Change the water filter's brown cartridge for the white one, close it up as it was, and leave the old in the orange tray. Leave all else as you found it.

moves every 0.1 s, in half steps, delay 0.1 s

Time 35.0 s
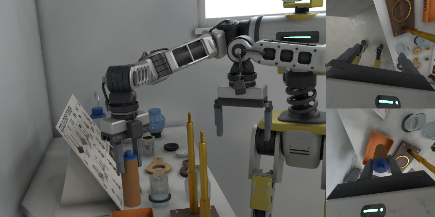C514 R472596481500600500574499567041e488545552 L543584496500600500411500546110e612537475

R497518496
R498504500
hold
hold
hold
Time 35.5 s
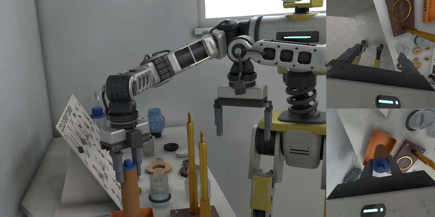C514 R472600480500600500574500568041e490547550 L543584496500600500411500546110e612537475

R500524502
R501548504
R500556502
R500550500
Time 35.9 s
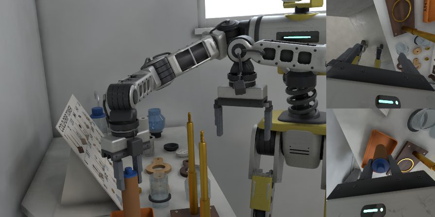C514 R472606481500600500574500568041e491549550 L543584496500600500411500546110e612537475

R500538500
R500526500
R500510500
hold
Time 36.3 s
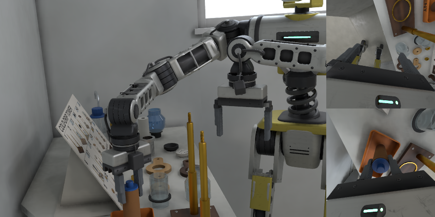C514 R472614481500600500574500568041e492552550 L543584496500600500411500546110e612537475

hold
hold
R500500500500502500513
hold
hold
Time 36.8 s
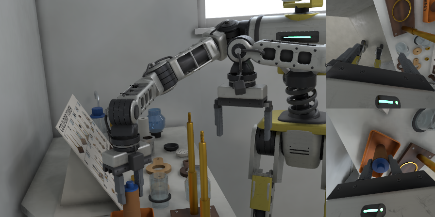C514 R472614481500600500574500567054e493553550 L543584496500600500411500546110e612537475

hold
R500490500
R500474500
R500462498
R500462498
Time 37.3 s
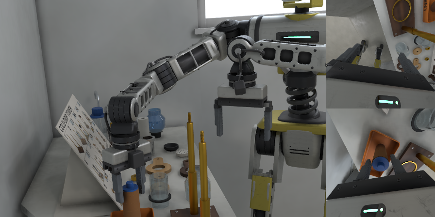C514 R472611481500600500574500567054e492552550 L543584496500600500411500546110e612537475

R500472500
hold
R500496500
hold
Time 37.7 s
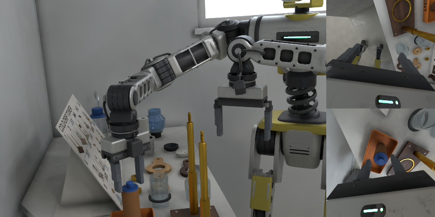C514 R472606481500600500574500567054e491550550 L543584497500600500411500546110e612537475

hold
R500500500500498500460
R500500500500498500460
R500500500500500500460
R500500500500502500483
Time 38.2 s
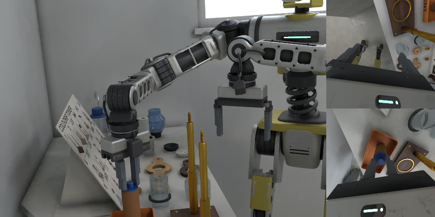C514 R472605481500600500574500568017e491549550 L543584497500600500411500546110e612537475

hold
hold
R500492500
R500474500
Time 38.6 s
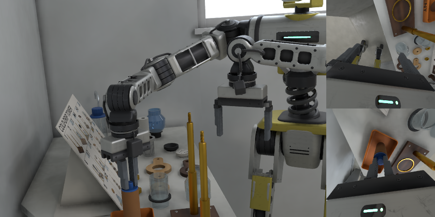C514 R472605481500600500574500567016e491549550 L543584497500600500411500546110e612537475

R501462514
R499466539
R499476567e459494571
R499482590e455494594
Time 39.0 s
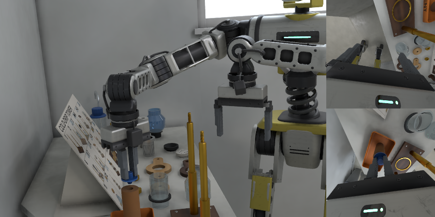C514 R472599484500600499574501567016e488548555 L543584496500600500411500546110e612537475

R502486604e462500607
R501488612e470500610
R499490612e477488612
R499492612e485478611
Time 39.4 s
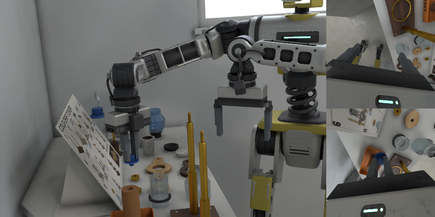C514 R472596505499600499574501567016e480548577 L543584497500600500411500546110e612537475

R501494612e493468611
R502494614
R500494614
R499494612
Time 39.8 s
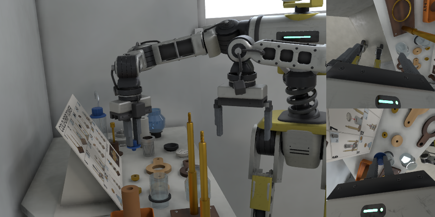C514 R472594529500600499574501567016e478541601 L543584496500600500411500546110e612537475

R499494610
R501494612
R501494612
R499494612e558422578
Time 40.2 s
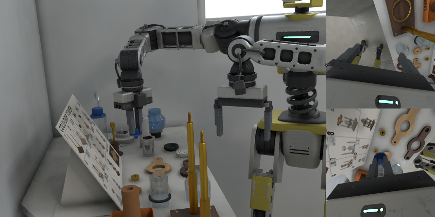C514 R472593553500600499574501567016e484526623 L543584496500600500411500546110e612537475

R499494612e565432571
R499494612
R499494612
R499496610
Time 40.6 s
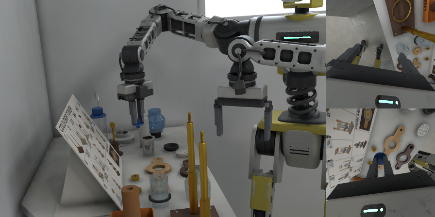C514 R472592577500600499574500567016e497510639 L543584496500600500411500546110e612537475

R499496610
R499496612
R499494612
R499494612e567490532
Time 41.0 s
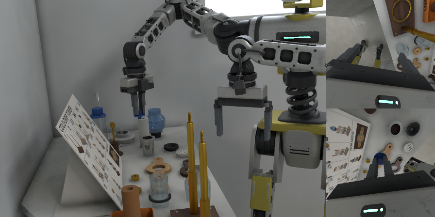C514 R472591600500600499574500567016e513501648 L543584496500600500411500546110e612538475

R501496612502498500500
R501496612
R500496606
R498496596
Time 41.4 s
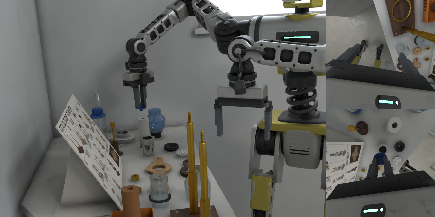C514 R472590624500600500574500567016e527499654 L543584497500600500411500546110e612537475

R499496582
R501496567
R500498545e511498502
R500500520
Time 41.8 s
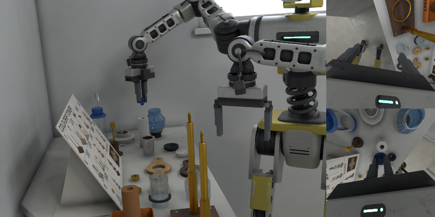C514 R472589642500600500574500567016e534501657 L543584497500600500411500546110e612538475

R499500504
hold
hold
R498528498
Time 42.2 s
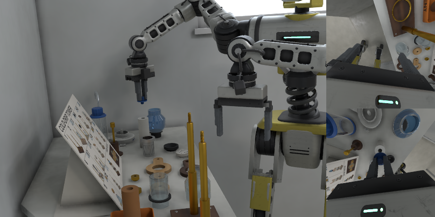C514 R472589645500600500574500567016e534500657 L543584496500600500411500546110e612537475

R497558496
R497570496
R500566498
R500550498
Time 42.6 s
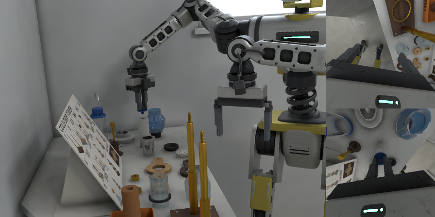C514 R471600645500600500574500567016e530504658 L543584497500600500411500546110e612537475

R500532500
R500514500
hold
hold
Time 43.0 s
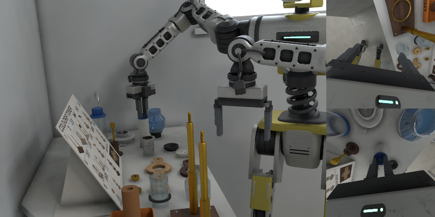C514 R471606644500600500574500567016e527508658 L543584497500600500411500546110e612537475

R500500500500500500540
R500500500500500500540
R500500500500500500532
hold
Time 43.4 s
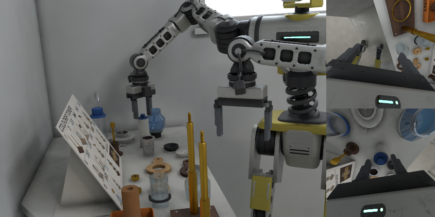C514 R471606644500600500574500567056e527508658 L543584496500600500411500546110e612537475

hold
hold
R500502500
R500520502
R500538502
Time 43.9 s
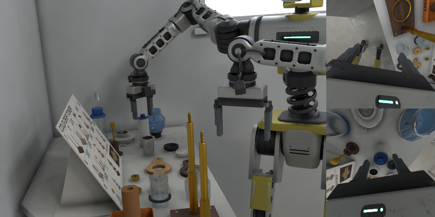C514 R471607644500600500574500567066e527508658 L543584496500600500411500546110e612537475

R500542500
R500532500
R500518502
hold
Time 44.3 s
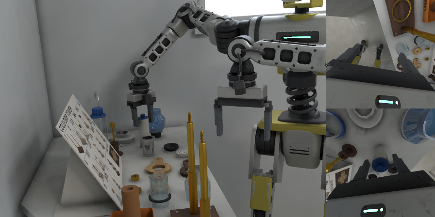C514 R471614645500600500574500567066e524511658 L543584497500600500411500546110e612537475

hold
hold
R500500500500500500460
R500500500500500500460
R500500500500500500460
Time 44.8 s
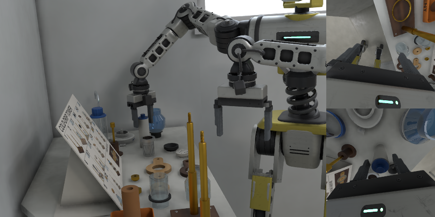C514 R471615645500600500574500567051e523512658 L543584496500600500411500546110e612537475

R500500500500500500490
R500488500500502500490
R498470500500504500490
R486454513500506500500
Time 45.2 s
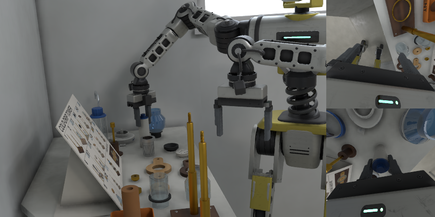C514 R471614645500600500574500567041e524511658 L543584497500600500411500546110e612537475

R467448531500510500500
R444448549500512500500
R429454563500512500500
R425462565500512500500
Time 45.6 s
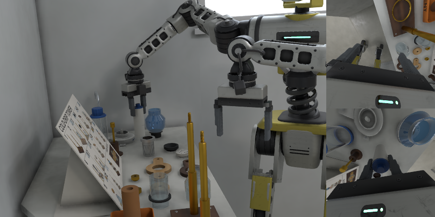C514 R465604651500600500578500562041e525509657 L543584496500600500411500546110e612537475

R429468563500512500500
R441480552500510502500
R453494542500508502500
R471502528
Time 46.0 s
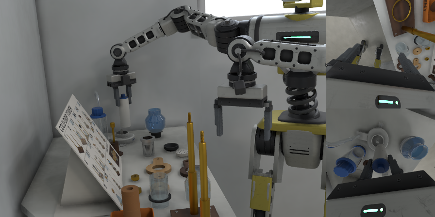C514 R450597664500600499583500555041e516515655 L543584497500600500411500546110e612537475

hold
R498500502
hold
hold
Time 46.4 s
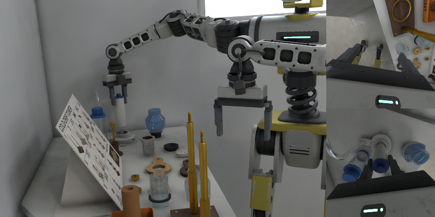C514 R446597667500600500584500554041e513518653 L543584496500600500411500546110e612537475

R498516502
R499534504
R498544502
R500544500
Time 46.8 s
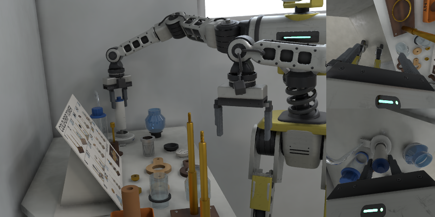C514 R446602668500600500584500554041e512520653 L543584497500600500411500546110e612537475

R500534500
R500524500
hold
R500502500
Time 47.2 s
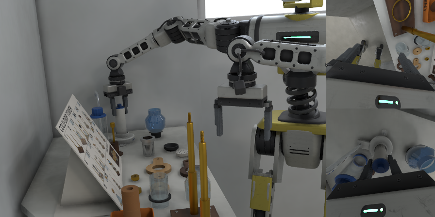C514 R446609668500600500584500554041e510524653 L543584497500600500411500546110e612537475

R500500500
hold
R500500500500502500524
hold
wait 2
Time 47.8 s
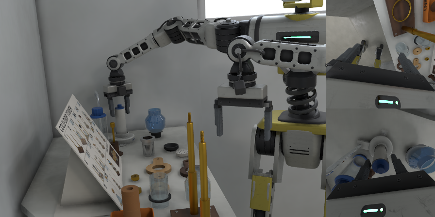C514 R446609668500600500585500553065e510524653 L543584496500600500411500546110e612537475

R500496500
R500480500500496500500
R500458500500492500500
R500438498500488500500
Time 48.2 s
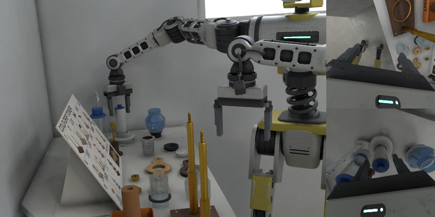C514 R446607667500600500584500554065e510523653 L543584497500600500411500546110e612537475

R494426491500484500500
R481432477500484500500
R467448457500484500500e479478484
R451466438500482500500e462486473
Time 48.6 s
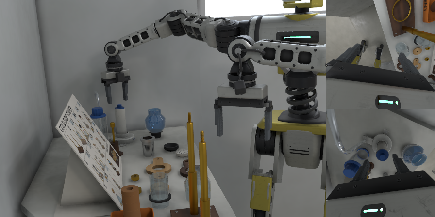C514 R444593665500600500578500562065e512517653 L543584497500600500411500546110e612537476

R441480428500482500500
R443494427500484500500
R451502436500484500500
R462510450500488500500
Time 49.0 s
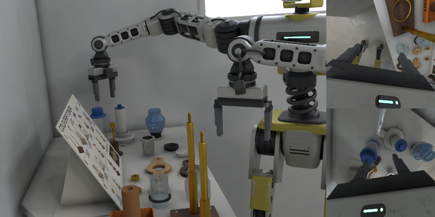C514 R433588651500600500570500572065e503516646 L543584496500600500411500546110e612537475

R471514465500490500500
R484512483
hold
hold
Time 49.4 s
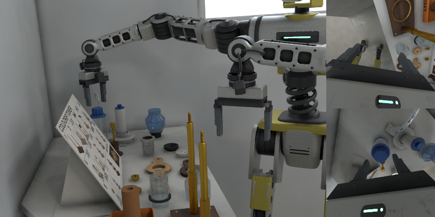C514 R427590643500600500564500577065e497519641 L543584496500600500411500546110e612537475

hold
R500522500
R500540502
R500544500
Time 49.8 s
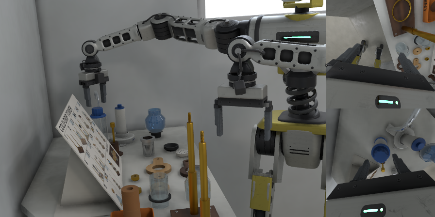C514 R427592643500600500564500577065e497520641 L543584496500600500411500546110e612537475

R500536500
R500520500
hold
hold
